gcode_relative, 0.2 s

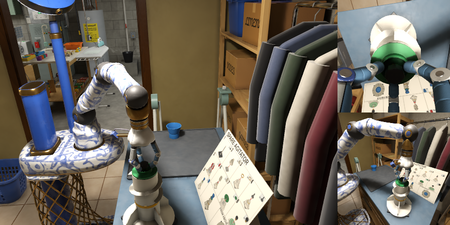R 379 -454 265, 2 1 -100, 61 79 2, 37, tips 0 -26 146, 23 13 147, -23 13 147. Base. Camera 457 -1264 803, 2 92 -39, 100 -4 -4

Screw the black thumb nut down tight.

G91 G1 X0.6 Y-0.1 Z-0.1 A-0.7 B-0.4 C18.9 S36.6
